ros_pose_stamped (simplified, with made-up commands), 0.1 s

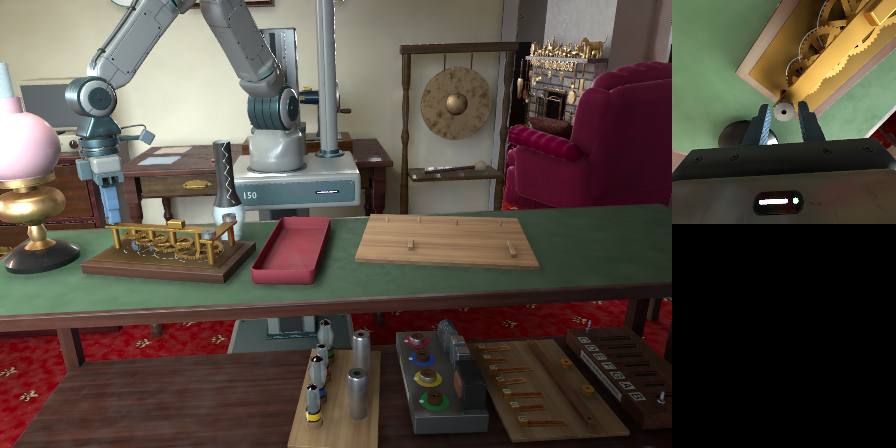R 461 -300 97, 0 0 -100, 87 50 0, 34. Base. Camera 1424 98 398, -94 4 -33, 5 100 -3
pose: {position: {x: 0.4608, y: -0.3000, z: 0.0973}, orientation: {x: 0.501, y: 0.866, z: -0.002, w: 0.001}}
gripper: {position: 0.0343}
base: {forward: 0.0000, left: 0.0000, turn_left: 0.000}

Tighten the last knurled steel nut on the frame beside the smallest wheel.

pose: {position: {x: 0.4609, y: -0.3000, z: 0.0972}, orientation: {x: 0.355, y: 0.935, z: -0.001, w: 0.002}}
